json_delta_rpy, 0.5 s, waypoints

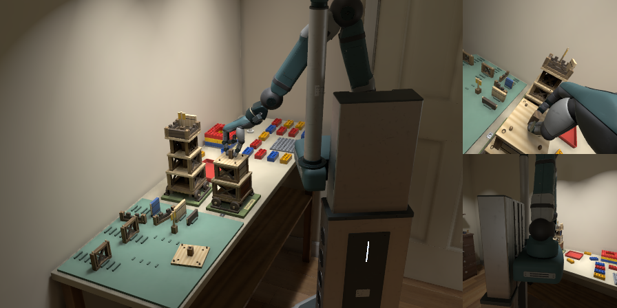R 98 426 205, -22 17 -96, 47 88 5, 6, tips 15 30 125, 16 58 126, 7 45 62. Base. Camera -1401 441 931, 90 -1 -44, -3 -100 -3

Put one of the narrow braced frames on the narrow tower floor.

{"arm": {"position": {"x": 0.1, "y": 0.0, "z": 0.1}, "rotation": {"roll": 0.2, "pitch": 0.3, "yaw": -0.2}, "grip": 0.13, "thumb": {"thumb_x": -0.1, "thumb_y": -2.8, "thumb_z": 0.0}, "index": {"index_x": -1.1, "index_y": 9.4, "index_z": -0.1}, "middle": {"middle_x": 0.1, "middle_y": -1.5, "middle_z": 9.8}}, "base": {"forward": 0.4, "left": 0.0, "turn_left": 0.0}}
